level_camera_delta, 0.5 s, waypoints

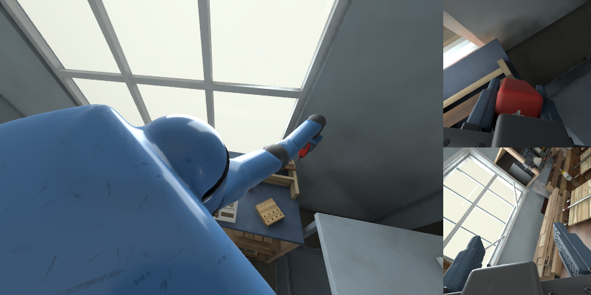R 482 93 -685, 40 1 -92, -67 69 -28, 94. L 501 616 606, 29 93 21, 60 -1 -80, 46. Base. Head 62 46. Camera 1763, 0 72 70, 100 0 0

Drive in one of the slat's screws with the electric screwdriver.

R501499502500500500500 L499508501500500501490 B500500500
